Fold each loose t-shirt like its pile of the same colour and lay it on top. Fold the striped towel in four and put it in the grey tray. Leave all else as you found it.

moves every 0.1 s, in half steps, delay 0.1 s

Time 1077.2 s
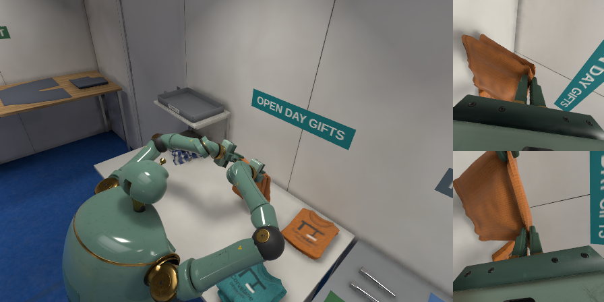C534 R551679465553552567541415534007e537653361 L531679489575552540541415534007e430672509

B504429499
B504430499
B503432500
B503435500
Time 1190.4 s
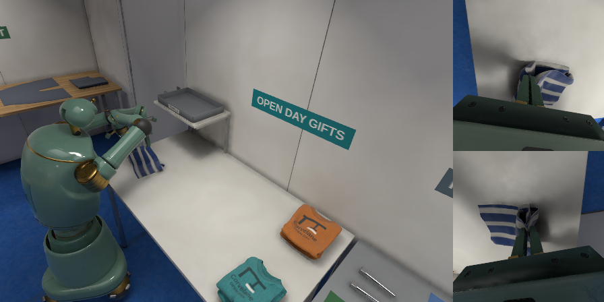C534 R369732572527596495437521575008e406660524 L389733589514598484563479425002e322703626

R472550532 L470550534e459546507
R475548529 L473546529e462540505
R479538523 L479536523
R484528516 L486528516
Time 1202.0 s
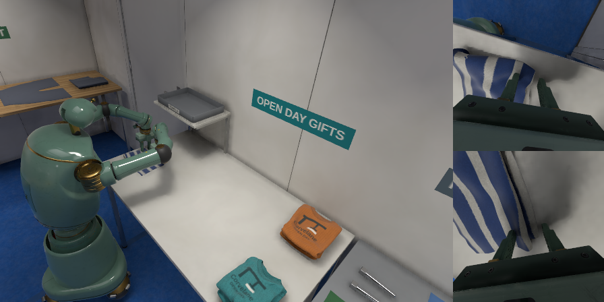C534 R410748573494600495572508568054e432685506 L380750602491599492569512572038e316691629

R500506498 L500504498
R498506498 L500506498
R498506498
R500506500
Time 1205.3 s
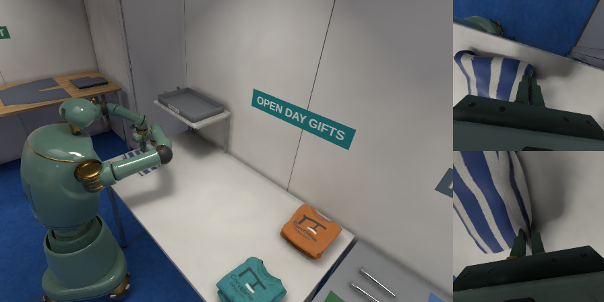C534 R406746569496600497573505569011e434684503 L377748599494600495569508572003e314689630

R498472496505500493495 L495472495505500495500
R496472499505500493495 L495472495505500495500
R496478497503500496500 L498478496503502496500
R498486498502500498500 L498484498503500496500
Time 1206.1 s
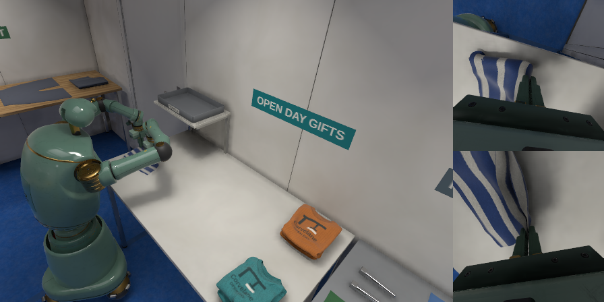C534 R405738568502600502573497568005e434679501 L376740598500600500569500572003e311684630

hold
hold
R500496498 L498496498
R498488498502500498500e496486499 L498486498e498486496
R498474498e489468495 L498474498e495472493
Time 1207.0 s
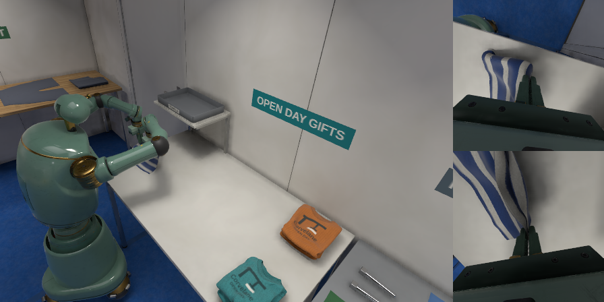C534 R405729568503600502573496568005e431670500 L376731598501600501569499572003e310676628

R498454498e483452494 L498454498e494454485
R498458500e483454494 L498458498e494458487
R500460500e485458494 L500460498e494460487
R500460498e485458494 L500460498e496460486
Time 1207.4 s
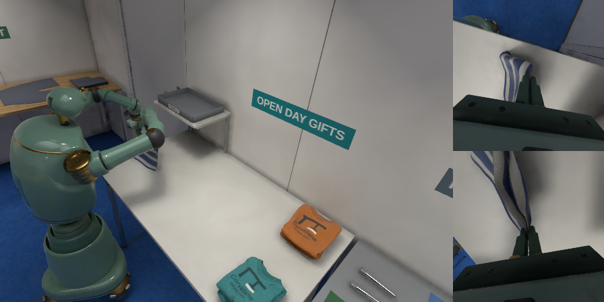C534 R405720568503600502573496568005e427659498 L375722598501600501569499572003e308665625

R500460498e483456494 L500460500e494460487
R498456498e483452496 L498456500e494456487
R498460500e485456496 L498458500e496458486
R500460500e485458496 L500460498e497460488
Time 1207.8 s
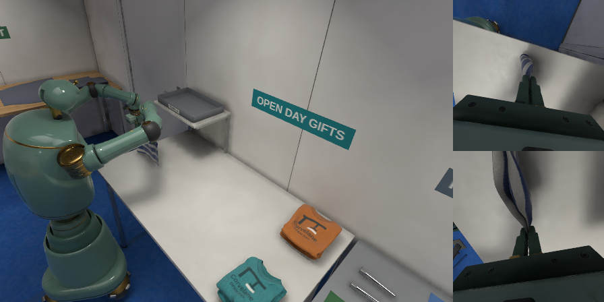C534 R405711568503600502573496568005e424650497 L376713598501600501569499572003e307656622

R500466500e487464496 L500466498e497466488
R500460498e485458496 L500460500e497462488
R500458498e485456496 L500456500500500500500e497458488
R500462498e488460497 L498462498e497462488
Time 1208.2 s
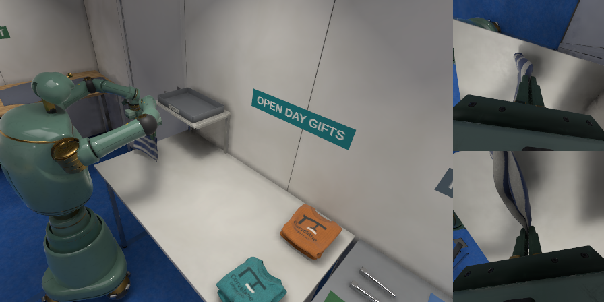C534 R405703568503600502573496568005e421641496 L376704598501600501569499572003e307648620

R500462500e486460498 L498462498e497462488
R500456500e484454498 L500456500e497458488
R498456498e484454498 L500456500500500500500e499458488
R500460500e486456500 L500460500e499460488
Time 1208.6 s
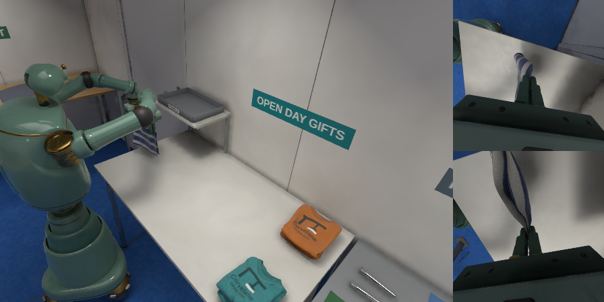C534 R405694568503600502573496568005e418632496 L376696598500600501569499572003e306639617

R500470500e486462500 L500470500e499466490
R500480500e492474499 L500480500498500500500
Re496486500
R500498500498500502500
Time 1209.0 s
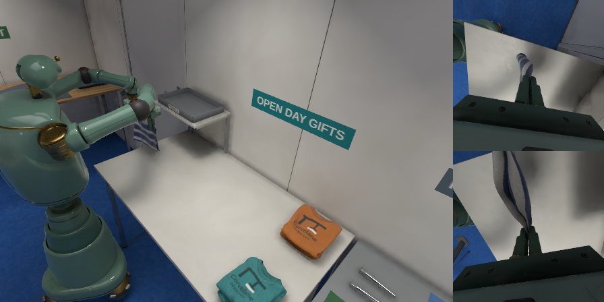C534 R405689568503600502573496568005e415624496 L376691598500600500569500572003e306632615

hold
R500494498500500500500
hold
hold
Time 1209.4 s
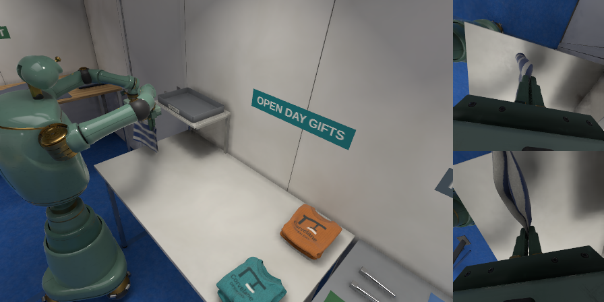C534 R405688568503600502573497568005e415623496 L376691598500600500569500572003e306633615

R500500500
hold
hold
hold
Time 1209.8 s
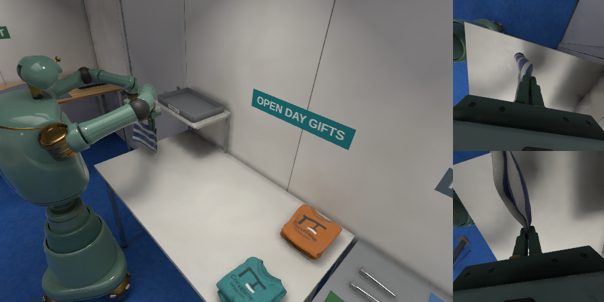C534 R405689568503600502573497568005e415623496 L376691598500600500569500572003e306633615

hold
hold
hold
hold
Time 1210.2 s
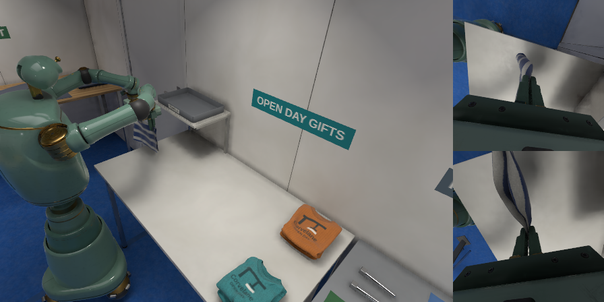C534 R405689568503600502573497568005e415623496 L376691598500600500569500572003e306633615

hold
R498496500 L500496500502500500500
R498484502504500498500 L498484502504500498500
R497470506507500493500 L495470507507502493500
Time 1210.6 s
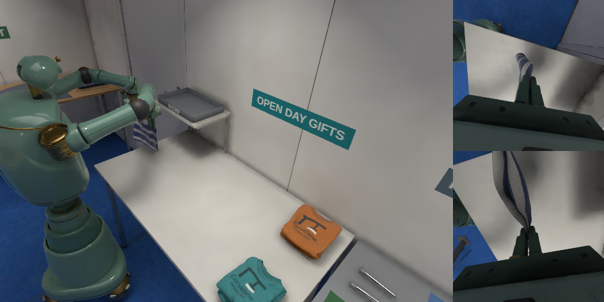C534 R405688568503600502573497568005e415623496 L376690598500600501569499572003e306632615

R495454511509500489500 L491454511511502489500
R492442513512500486500 L492442515514502486500
R492432517514500484500 L492434519516502486500
R494428517516500484500 L492428519516504484500
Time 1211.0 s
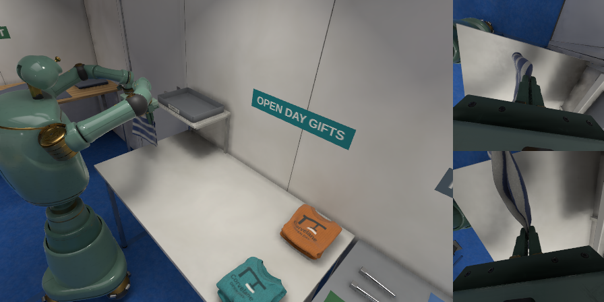C534 R404678571511599510572485567005e413618495 L375680601509599509570487570003e301628616

R494426519516500484500 L492424519516504484500
R492426519516500484500 L493424521518502484500
R493426521516500482500 L493426521518502482500
R493426521516500482500 L493428521518504482500
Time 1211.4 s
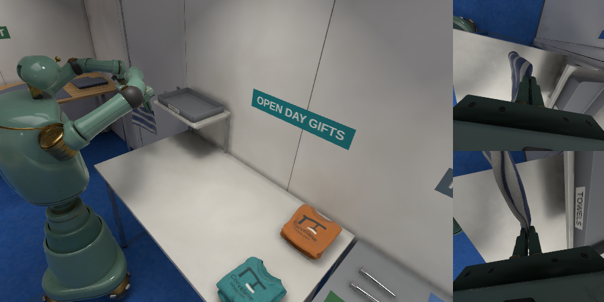C534 R403662575523595521570469565005e410609493 L373664606522595521569470566003e294621617

R493426521516500482500 L493426521518502482500
R496424521518500482500 L495424523520500481500
R497424523520500479500 L497424523520500479500
R499424524520500479500 L499426522520500479500
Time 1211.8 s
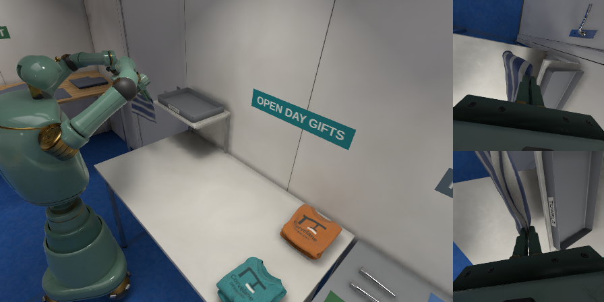C534 R402647580535588533564452560005e405601493 L373648611535588533564452560003e288616617

R499424524520500479500 L499426526520500479500
R499426524520500479500 L499424526520500479500
R499430524520500479500 L499430524518500482500
R501434524518500482500 L501436522516500482500
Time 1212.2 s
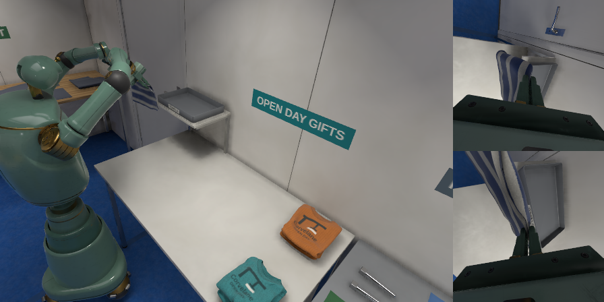C534 R402631585548576544556435552005e400594492 L373633616547576544556435552003e283613617

R502448518514500486500 L500448518514500484500
R502462514509500489500 L500462514511500489500
R501478506505500493500 L501480506
L500492502
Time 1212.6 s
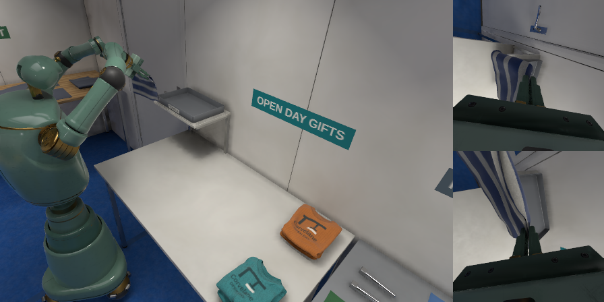C534 R402621589555567550549426546005e395590493 L373623620554567550549426546003e280612617

hold
hold
hold
hold
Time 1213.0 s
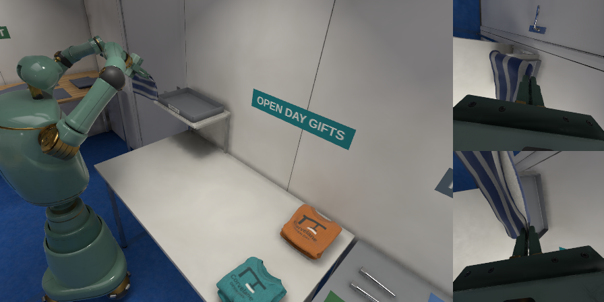C534 R402621589555567551549425545005e395590493 L373623620554567550549426546003e280612617

B500497500
B501486500
R502498498 L501498496502500500500 B502472500
B503460501
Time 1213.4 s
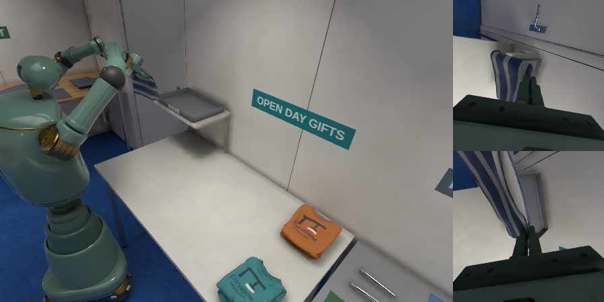C534 R404621588555567550548425546005e397590491 L375623619555567550549426546003e282612615

B504453501
B503453500
B502461500
B502473500
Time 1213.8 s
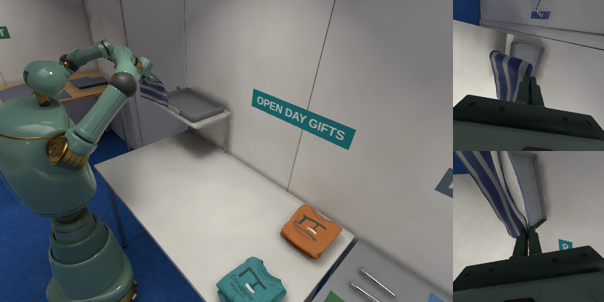C534 R419621573554567551549425545005e410590478 L390623603554567551550426545003e295612602

hold
B503497500
B506498500
B510497500
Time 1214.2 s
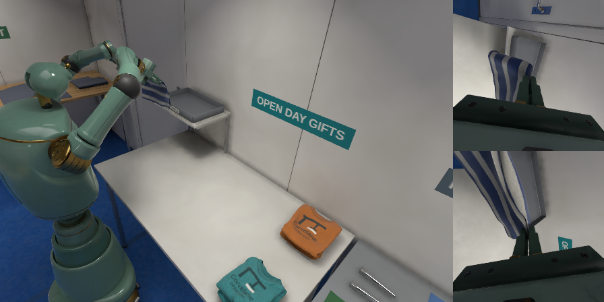C534 R422621570555567551548425546005e415590473 L393622601554567551549426545003e300612597

B514496500
B518495500
B520494500
B522494500
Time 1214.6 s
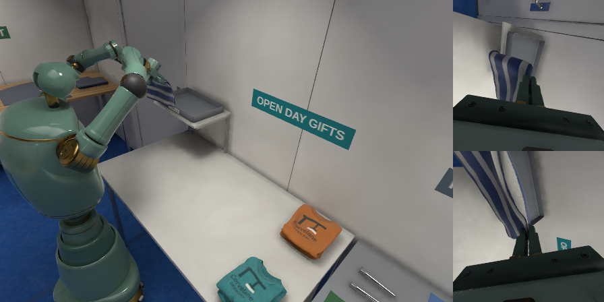C534 R429621573555567551549425545005e421590476 L399623604554567551549426545003e306612599

B524493500
B525493500
B525493500
B525493500
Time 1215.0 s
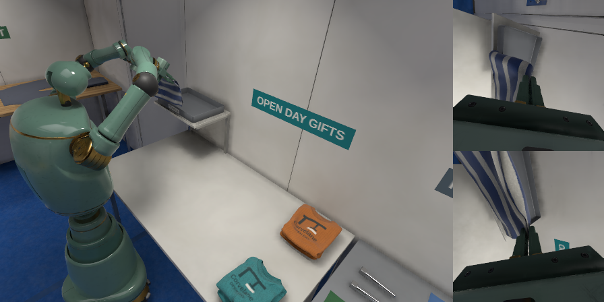C534 R438621577555567551549425545005e430590480 L409623608554567551549426545003e315612604

B523493501
B520493501
B517494500
B515496500
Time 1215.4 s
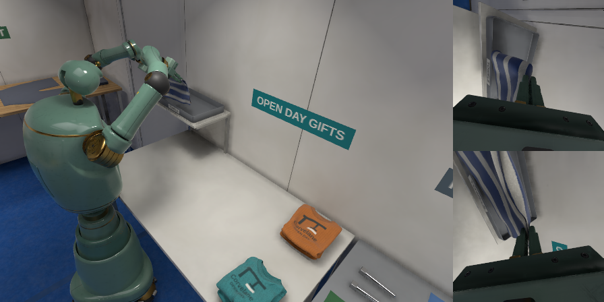C534 R447621582554567551549425546005e439590484 L418623612554567551549426545003e324612608

B511497500
B507498500
hold
hold
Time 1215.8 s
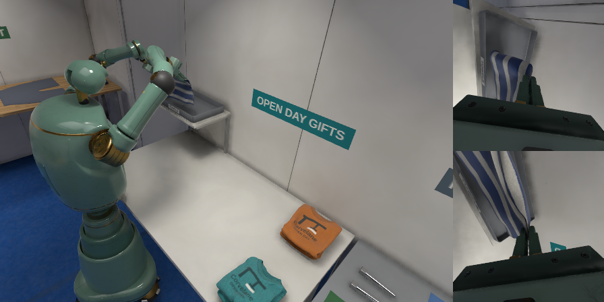C534 R451621584554567551549426546005e444590487 L422623614554567551549426545003e329612610

hold
hold
hold
hold
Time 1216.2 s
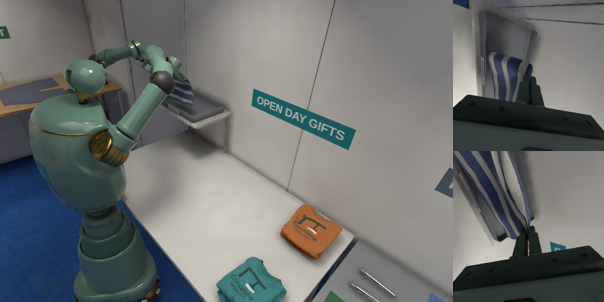C534 R451621583555567551549425546005e444590487 L422623614554567551549426545003e329612610

hold
hold
hold
hold
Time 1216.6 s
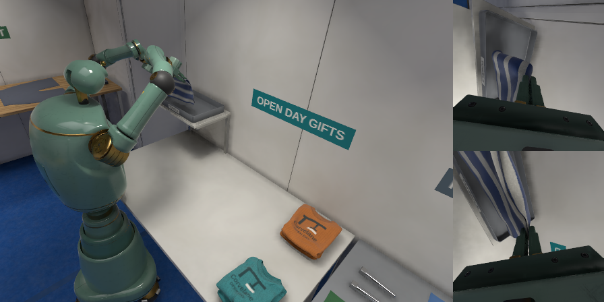C534 R451621583555567551549425546005e444590487 L422623614554567551549426545003e329612610

hold
hold
hold
hold
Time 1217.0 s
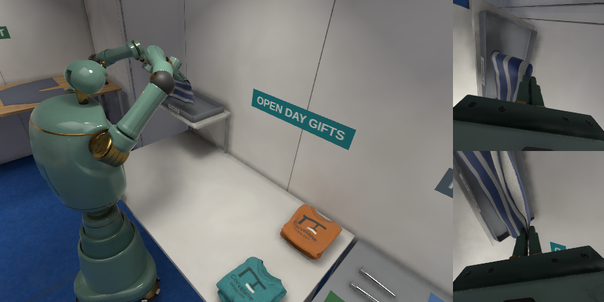C534 R451621583555567551549425546005e444590487 L422623614554567551549426545003e329612610

hold
hold
hold
hold
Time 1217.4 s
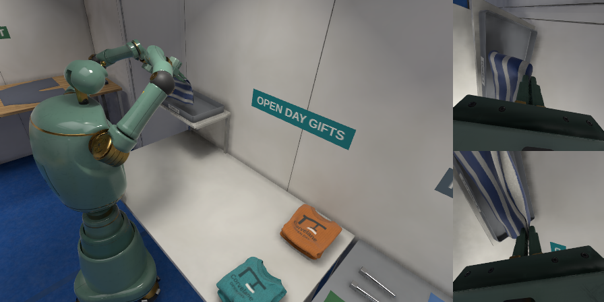C534 R451621583555567551549425546005e444590487 L422623614554567551549426545003e329612610

hold
hold
hold
hold
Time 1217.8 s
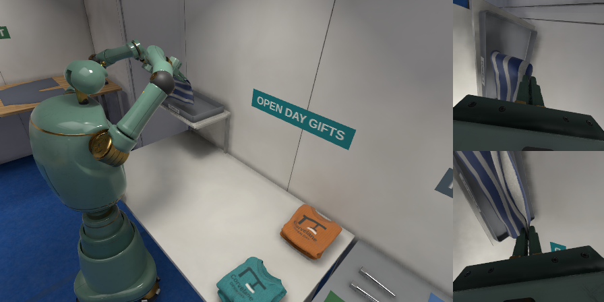C534 R451621583555567551549425546005e444590487 L422623614554567551549426545003e329612610

hold
hold
hold
hold
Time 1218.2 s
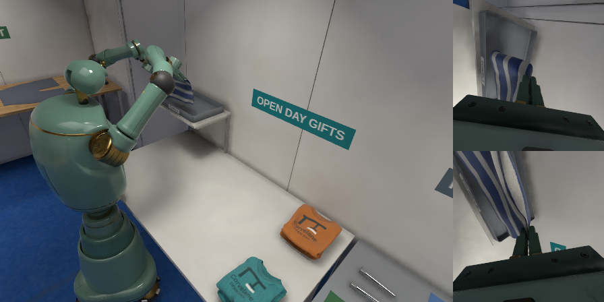C534 R451621583555567551549425546005e444590487 L422623614554567551549426545003e329612610

R505500507 L507498507
R512500517502500498500 L514500518502500498500
R521502526503502496500 L524502529503500496500
R526502533505502495500 L529502537505502495500
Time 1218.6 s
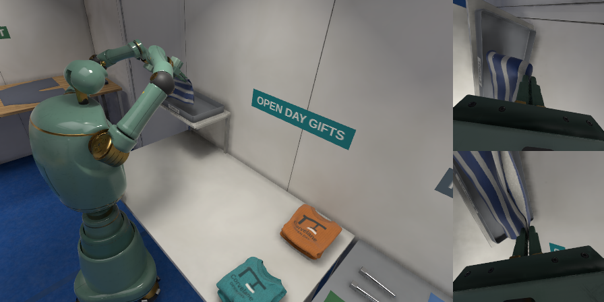C534 R453621586555566551548425545005e444591488 L424623617555566551549425545003e330613610

R531504537505502495500 L533502540505502493500
R533506538505502495500 L535504542505502493500
R535508538505502493500 L537508542505502493500
R535510536505500493500 L537508540505502493500
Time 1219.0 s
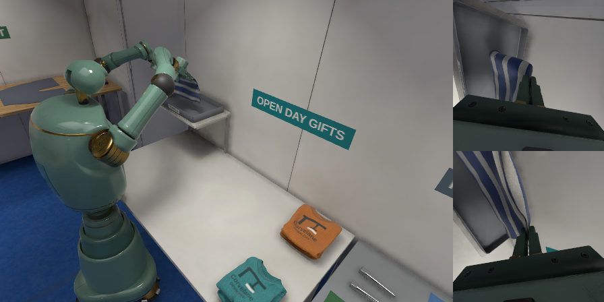C534 R460622594558562552546422542005e443595494 L431624626558563552547422542003e334617611

R534512534505500493500 L537510536505500493500
R536514532505502495500 L538512534505500493500
R538518530505502495500 L538516532505500493500
R538520530505500495500 L538518532
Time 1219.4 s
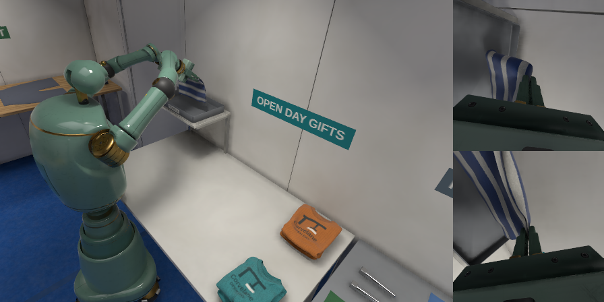C534 R467625602561559554544419539005e442601499 L440627634560559554544419539003e339621611

R536526530503500496500 L538524530503500496500
R536530530503500496500 L536528530505500495500
R534532528503500496500 L532530528505500493500
R529530525503500496500 L529530525
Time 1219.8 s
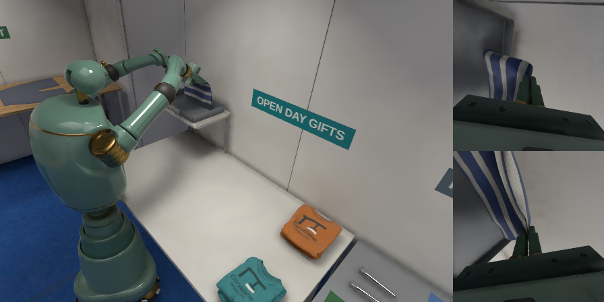C534 R475631608562556555542417537005e441608505 L448633640562556556542417537003e345625611

R522526517503500496500 L522526517503500496500
R516518512 L516518512
R509508505 L507510505
hold
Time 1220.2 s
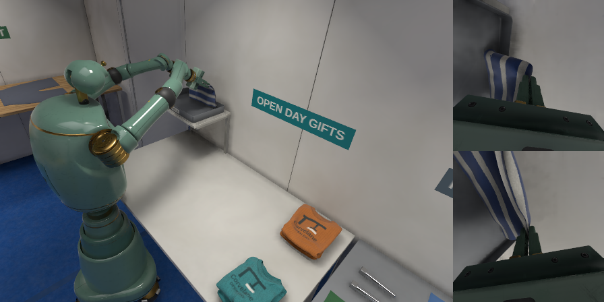C534 R480636612563553556540415536005e440615509 L452638644563553556540415536003e348629611

hold
hold
hold
hold
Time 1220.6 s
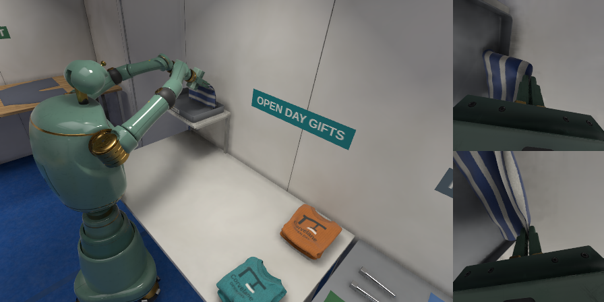C534 R480637612563553556540415535005e440615509 L452638644563553556540415535003e348629611

hold
hold
R498508498500498500500 L498508498
R498520498 L496518497498498502500
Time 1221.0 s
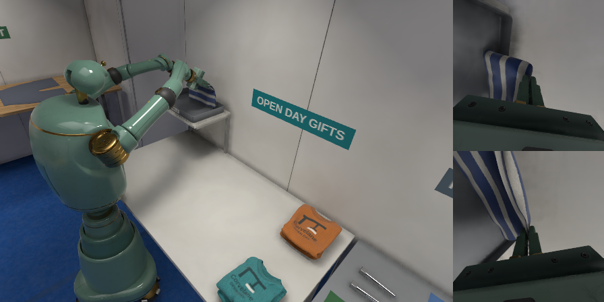C534 R480637612563553556540415535005e440615509 L452638644563553556540415535003e348629611

R496528497498498502500 L493528493497498504500
R491532491495498507500 L486532488495498507500
R477532481491498509500 L475534479491498509500
R466532472488498514500 L468532472490500513500e478492505
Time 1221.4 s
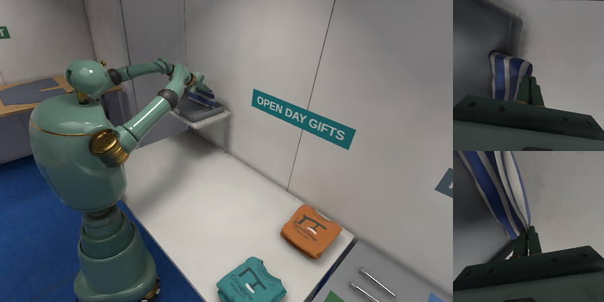C534 R479643611560557556542418538005e443616508 L450645642560557556542418539003e347631611

R464530468486500516500 L466532470486500516500e484492504
R464532470486500516500 L466532470484500516500e486496504
R466538472484500516500 L468538472484500516500
R469538474484500518500 L469536474484500518500
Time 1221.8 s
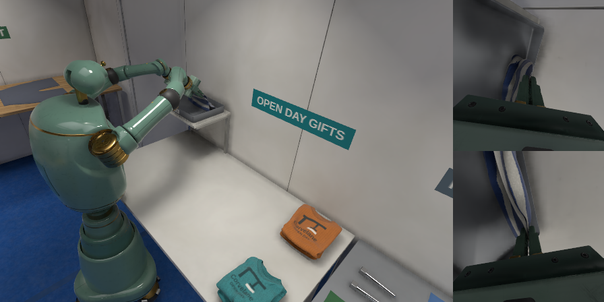C534 R471651605554568550550427546005e446614505 L443652636554569549550427547003e344631612

R469538474484500518500 L471538473484500518500
R469538474482500518500 L471538473484500518500
R471540473482500518500 L471540473482500518500
R471540475484500518500 L471540475482500518500
